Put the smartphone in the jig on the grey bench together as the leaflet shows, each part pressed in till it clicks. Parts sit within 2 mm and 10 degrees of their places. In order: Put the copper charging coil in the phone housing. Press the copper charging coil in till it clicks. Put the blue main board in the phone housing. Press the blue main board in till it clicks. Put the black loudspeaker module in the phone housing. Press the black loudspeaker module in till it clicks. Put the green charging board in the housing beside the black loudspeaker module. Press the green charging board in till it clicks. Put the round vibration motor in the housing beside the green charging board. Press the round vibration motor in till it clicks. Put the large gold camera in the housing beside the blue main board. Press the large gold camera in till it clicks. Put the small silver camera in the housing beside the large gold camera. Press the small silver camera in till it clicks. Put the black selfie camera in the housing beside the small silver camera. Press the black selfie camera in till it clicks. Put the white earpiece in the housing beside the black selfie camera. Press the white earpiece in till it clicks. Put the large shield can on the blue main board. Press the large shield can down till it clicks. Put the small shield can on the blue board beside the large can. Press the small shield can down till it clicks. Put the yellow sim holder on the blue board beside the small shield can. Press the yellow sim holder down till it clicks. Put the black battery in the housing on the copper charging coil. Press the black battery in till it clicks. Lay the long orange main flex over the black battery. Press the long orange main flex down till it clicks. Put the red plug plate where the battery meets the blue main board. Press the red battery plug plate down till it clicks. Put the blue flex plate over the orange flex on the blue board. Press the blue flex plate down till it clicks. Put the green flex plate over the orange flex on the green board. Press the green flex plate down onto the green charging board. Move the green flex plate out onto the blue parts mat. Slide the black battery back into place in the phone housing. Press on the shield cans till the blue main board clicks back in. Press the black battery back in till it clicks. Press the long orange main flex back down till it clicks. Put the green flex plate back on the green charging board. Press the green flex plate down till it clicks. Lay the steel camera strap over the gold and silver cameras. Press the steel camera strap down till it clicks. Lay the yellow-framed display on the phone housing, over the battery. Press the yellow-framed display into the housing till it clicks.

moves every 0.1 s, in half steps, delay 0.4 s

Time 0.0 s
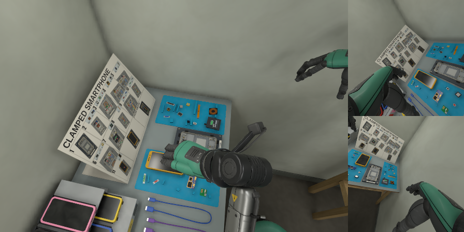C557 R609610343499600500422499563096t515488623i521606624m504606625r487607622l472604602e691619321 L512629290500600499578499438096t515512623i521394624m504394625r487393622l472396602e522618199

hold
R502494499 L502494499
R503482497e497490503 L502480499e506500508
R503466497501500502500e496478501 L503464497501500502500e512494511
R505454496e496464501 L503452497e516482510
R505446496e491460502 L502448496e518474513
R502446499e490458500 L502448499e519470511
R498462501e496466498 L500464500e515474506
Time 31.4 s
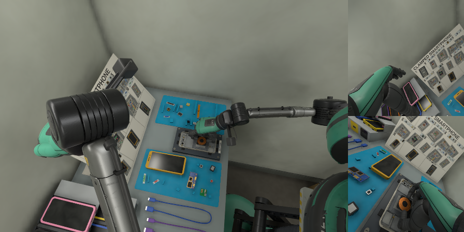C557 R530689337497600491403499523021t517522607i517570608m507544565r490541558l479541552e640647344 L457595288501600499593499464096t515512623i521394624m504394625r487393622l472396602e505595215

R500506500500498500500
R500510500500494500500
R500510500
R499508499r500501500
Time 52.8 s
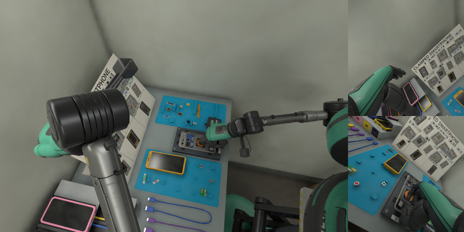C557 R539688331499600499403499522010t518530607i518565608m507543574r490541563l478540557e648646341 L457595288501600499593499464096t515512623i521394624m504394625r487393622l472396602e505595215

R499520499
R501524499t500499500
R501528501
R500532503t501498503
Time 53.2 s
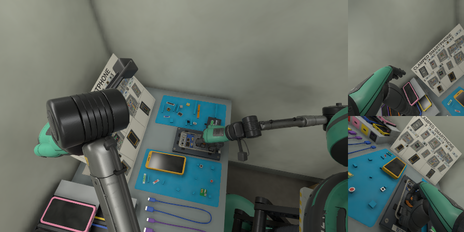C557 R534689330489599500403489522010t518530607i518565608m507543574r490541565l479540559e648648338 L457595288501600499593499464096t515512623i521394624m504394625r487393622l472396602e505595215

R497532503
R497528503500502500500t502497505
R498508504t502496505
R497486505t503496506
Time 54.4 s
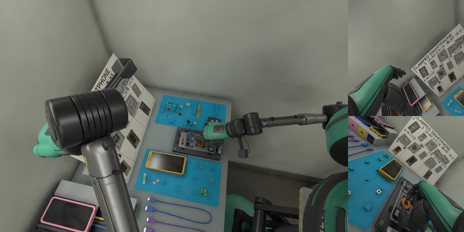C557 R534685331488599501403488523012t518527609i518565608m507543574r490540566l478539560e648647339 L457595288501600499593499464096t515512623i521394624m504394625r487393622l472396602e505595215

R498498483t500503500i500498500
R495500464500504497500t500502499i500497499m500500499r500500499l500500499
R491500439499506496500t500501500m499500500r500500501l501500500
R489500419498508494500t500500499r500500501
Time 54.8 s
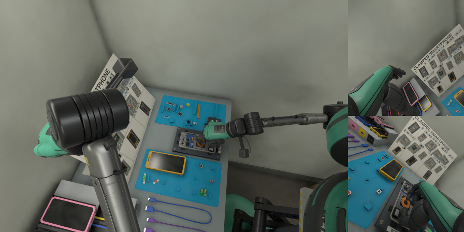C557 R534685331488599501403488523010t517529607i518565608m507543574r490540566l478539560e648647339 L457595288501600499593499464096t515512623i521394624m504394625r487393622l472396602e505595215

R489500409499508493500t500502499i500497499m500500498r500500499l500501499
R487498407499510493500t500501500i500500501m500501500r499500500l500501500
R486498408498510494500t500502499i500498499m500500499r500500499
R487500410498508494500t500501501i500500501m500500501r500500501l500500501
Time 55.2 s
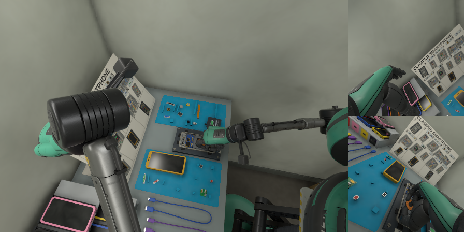C557 R533685324490599501404490525007t517531606i518563608m506543574r490540565l479539559e645652336 L457595288501600499593499464096t515512623i521394624m504394625r487393622l472396602e505595215

R489510419498506494500t500501500i500498499r501500500
R493518432498506494500t501503499i501496499m500500498r500500497l500500498
R494518454t500500501i500499500m500500501r499500500l501500500
R497514473499502499500t500499501i500501501r500500501
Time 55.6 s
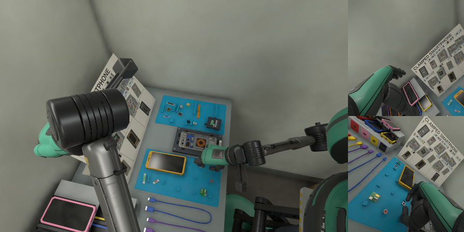C557 R531684304495600500405495532005t517532606i518562608m506544573r490540566l479540559e635662324 L457595288501600499593499464096t515512623i521394624m504394625r487393622l472396602e505595215

Rr500500502l500500501
hold
hold
R500500500
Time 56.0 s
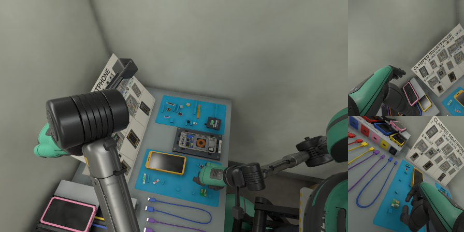C557 R529687290498600499406499535002t518534605i519559607m506543572r490540564l479540558e628667315 L457595288501600499593499464096t515512623i521394624m504394625r487393622l472396602e505595215

hold
hold
R499516496500502500500
R496530493
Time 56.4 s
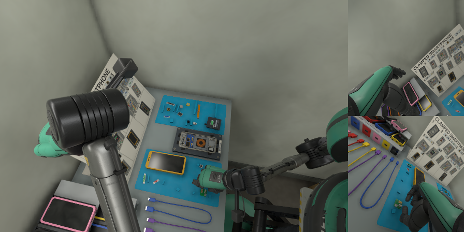C557 R529688288498600499407499536004t518533607i518561608m506543574r490540566l478539559e628667314 L457595288501600499593499464096t515512623i521394624m504394625r487393622l472396602e505595215

R498530494500502500500
R500520497
R501510499
hold
hold
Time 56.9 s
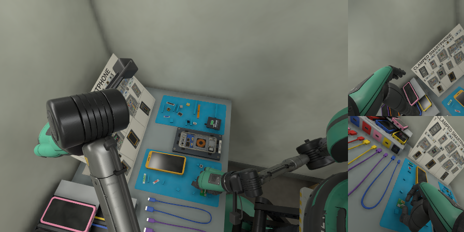C557 R528692287498600499407499537004t518533607i518561608m506543574r490540566l478539559e628667313 L457595288501600499593499464096t515512623i521394624m504394625r487393622l472396602e505595215

Rt500503500i500497500
Rt500505500i500495500
Ri500495500
Ri501495500
Ri501495500
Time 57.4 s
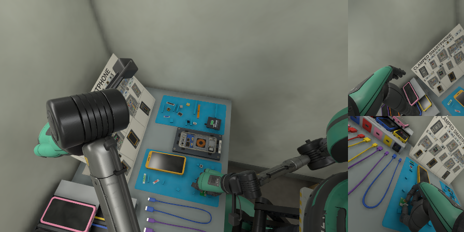C557 R528694287498600499407499537004t518533607i518561608m506543574r490540566l478539559e629667313 L457595288501600499593499464096t515512623i521394624m504394625r487393622l472396602e505595215

Rt500501499i501495499
R500500500t500502499i500499499
Rt500502498i500496498m500500499r500500499
Rt501506496i501493495m500500497r500500497l501500498
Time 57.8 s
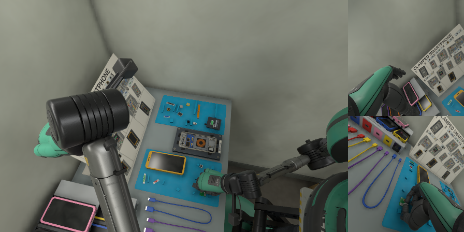C557 R528694287498600499407499537000t518538607i519555608m506543574r490540566l478539559e629667313 L457595288501600499593499464096t515512623i521394624m504394625r487393622l472396602e505595215

Rt501509494i502489493
Rm500500497r500500497l501500497
R500494500t501510494i502489493m500500497r500500497
R500486500m500500497r500500497l500500498
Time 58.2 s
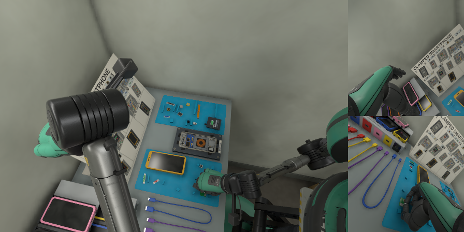C557 R528694287498600499407499537000t517538606i519553608m506543574r490540566l478539559e629667313 L457595288501600499593499464096t515512623i521394624m504394625r487393622l472396602e505595215

R500478500m500500497r500500497l500500498
R503472503m500500497r500500497l500500498e491498508
R506464519
R510460542500498500500t501511494m500500497r500501498l500501498
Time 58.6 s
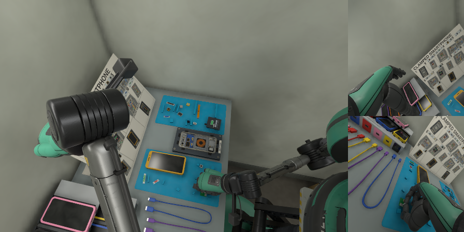C557 R528693287498600499407499537000t518538605i520552608m506543569r490540562l479540556e629667313 L457595288501600499593499464096t515512623i521394624m504394625r487393622l472396602e505595215

R517472570
R525488592500496500500
R529498602500496500500m500501498r500501499l500501498
R529500605500496500500
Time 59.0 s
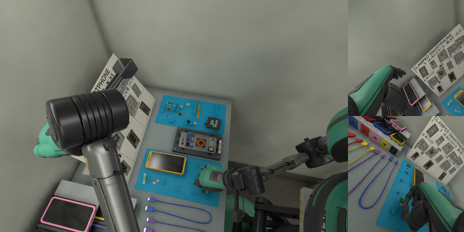C557 R529687290498600499407499537000t518538606i520552608m506543566r490540559l479540554e628667314 L457595288501600499593499464096t515512623i521394624m504394625r487393622l472396602e505595215

R529500605500496500500
R526500602500496500500m500501500r499501499
R524508591503496500500
R521516578
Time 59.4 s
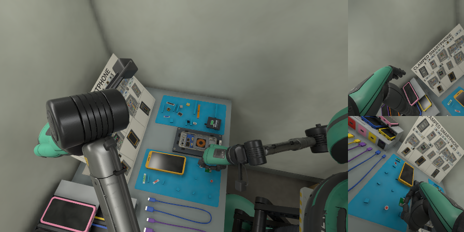C557 R534685310498600498406499535000t518538606i520552608m506544563r490541557l478541552e636661325 L457595288501600499593499464096t515512623i521394624m504394625r487393622l472396602e505595215

R515516553500498500500
R508514530
R502508511
hold
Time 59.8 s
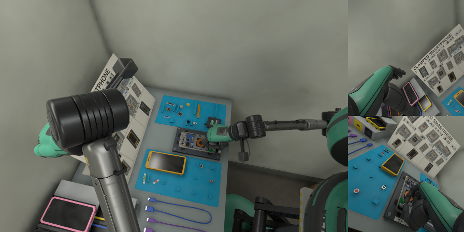C557 R540686330498600499405499532000t518538606i520552608m506545563r490542556l478541551e647651334 L457595288501600499593499464096t515512623i521394624m504394625r487393622l472396602e505595215

hold
hold
hold
R501506501
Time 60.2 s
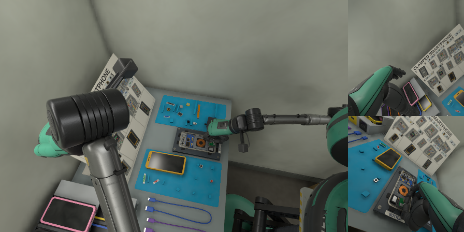C557 R542688336498600498405499531000t518538606i520552608m506545563r490542556l478541551e651648336 L457595288501600499593499464096t515512623i521394624m504394625r487393622l472396602e505595215

R501512501500502500500
R501512501
R500508500t501508496i501491495r500501500
R500504500t500503499i500497499
Rt500499500i500501500r500499500
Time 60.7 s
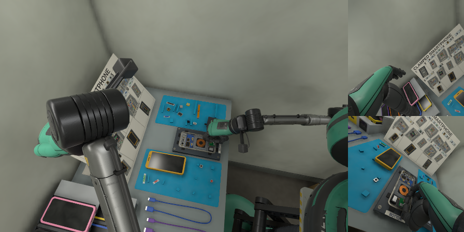C557 R542689336498600499405499531000t518538606i520552608m506545563r490542556l478541551e651648336 L457595288501600499593499464096t515512623i521394624m504394625r487393622l472396602e505595215

Rr500499500
Rt500498500i500502500
Rt500497500i500503500
Rt500497500i500503500
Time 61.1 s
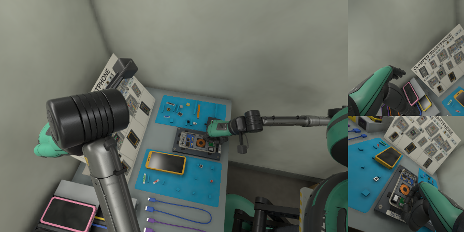C557 R542691336498600498405499532000t517538606i519552608m506545563r490543556l478541551e651648335 L457595288501600499593499464096t515512623i521394624m504394625r487393622l472396602e505595215

Rt500498500i500503500
Rt500501500
R500494500i500501500
R501486501
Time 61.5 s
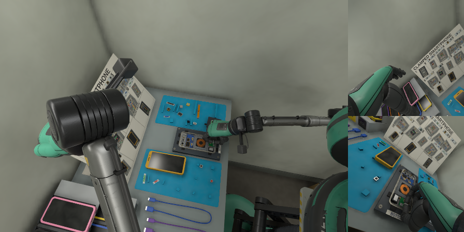C557 R542691336498600498405499532000t518535606i520555608m506545563r490541556l478541551e651648335 L457595288501600499593499464096t515512623i521394624m504394625r487393622l472396602e505595215

R502482509i499502500m500499504r500499502l500499502
R503486513m500498507r500499506l501498505
R502492509m500498508l501498504
Rm500500506l501499506
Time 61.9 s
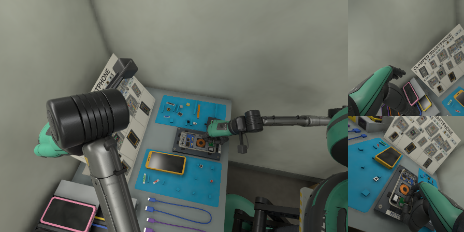C557 R542690336498600498405499532001t518535606i520557608m506545563r490541556l478541551e651648335 L457595288501600499593499464096t515512623i521394624m504394625r487393622l472396602e505595215

R500498500m500501504r500500502
Rm500500502r500500502
R499498499m500500502r500500502l500500502
R490500495502500506500r500500502l500500501
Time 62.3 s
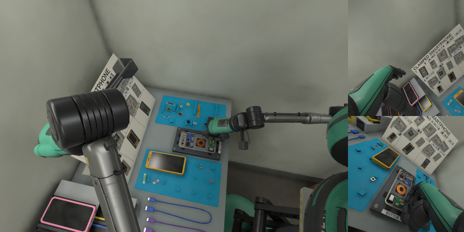C557 R542688338498600498405499532000t518536606i519559608m506543571r490540562l479539555e651647336 L457595288501600499593499464096t515512623i521394624m504394625r487393622l472396602e505595215

R481504493504500510500r500500502
R485510495
R495514497
R501520499
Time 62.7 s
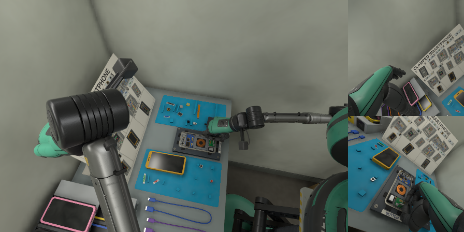C557 R542688338498600499405498532000t518536606i519559608m506543574r490540564l479539559e651647336 L457595288501600499593499464096t515512623i521394624m504394625r487393622l472396602e505595215

R503524500t500499501
R501528501500500500500t500498503
R500532503t501497504
R500532503t501496505
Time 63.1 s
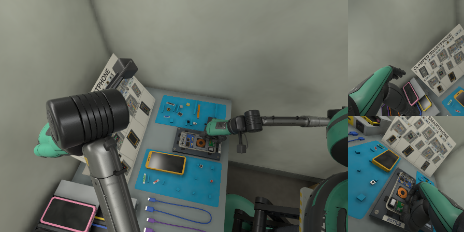C557 R539689337494600500405494532000t517537605i519559608m506543574r490540566l479539560e650649335 L457595288501600499593499464096t515512623i521394624m504394625r487393622l472396602e505595215

R500526503t501495507
R498504504t501494509
R498482504t502494510
R501468507t501493509
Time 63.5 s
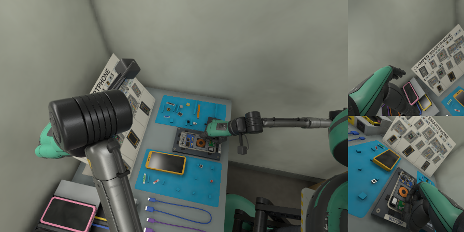C557 R539691337492600501405493532000t517538600i519559608m506543574r490540566l479539560e651649334 L458594287500600500593500464096t515512623i521394624m504394625r487393622l472396602e505595215

R504460510t501495506
R505472506t500501499
Rt499503496
Rt499504495
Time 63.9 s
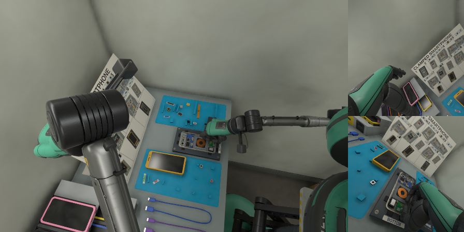C557 R539688338494600500405494532002t518534608i519559608m506543574r490540566l479539560e650649335 L457595288501600499593499465096t515512623i521394624m504394625r487393622l472396602e505595215

hold
Rt500501499
hold
R499498490500504500500t500496500i499504500
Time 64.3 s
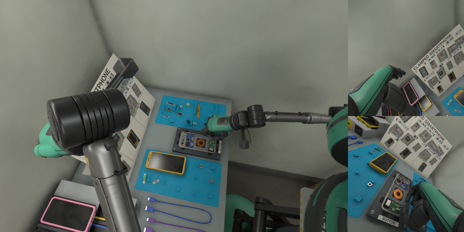C557 R540684339493600500405494532002t518534608i519559608m506543574r490540566l479539560e651647336 L458595288501600499593499464096t515512623i521394624m504394625r487393622l472396602e505595215

R499500474500506500500
R497504452499512499500
R494506430500518497500
R492504416500520497500
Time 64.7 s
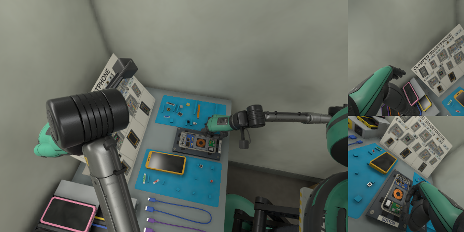C557 R540684339494600500406494532001t517535606i519559608m506543574r490540566l479539560e651647336 L457595288501600499593499464096t515512623i521394624m504394625r487393622l472396602e505595215

R493500410497520497500
R491500409497522497500
R493500410499522496500
R492504416499520496500e458534444
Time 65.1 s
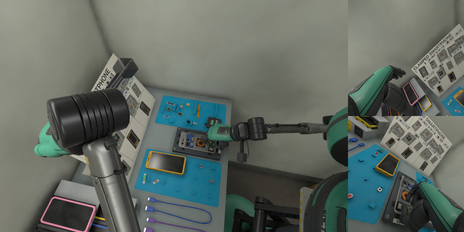C557 R539685327495600501409495542007t517532606i518563608m506543574r490540566l479539560e648653331 L457595288501600499593499464096t515512623i521394624m504394625r487393622l472396602e505595215

R493508426499518499500e466524450
R495510443499514499500e478516460
R498510464499508499500e487510474
R500506484
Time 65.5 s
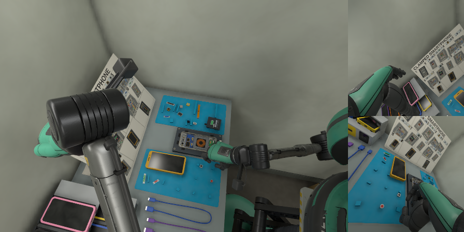C557 R537685308497600500417498555007t517532606i518563608m506543574r490540566l479539560e639662318 L457595288501600499593499464096t515512623i521394624m504394625r487393622l472396602e505595215

hold
hold
R500500500
hold
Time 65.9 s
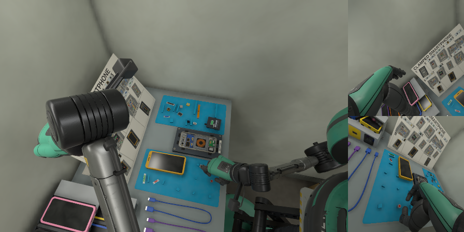C557 R536687297498600499422499562007t517532606i518563608m506543574r490540566l479539560e634666310 L457595288501600499593499464096t515512623i521394624m504394625r487393622l472396602e505595215

hold
R497516497500498500500
R496532496500494500500
R497530497
R499520499
hold
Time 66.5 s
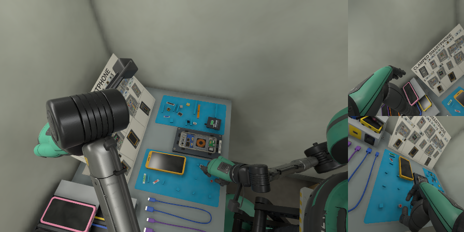C557 R536687297498600499422499562007t517532606i518563608m506543574r490540566l479539560e634666309 L457595288501600499593499464096t515512623i521394624m504394625r487393622l472396602e505595215

hold
R500500500
Rt500505500i501495500
hold
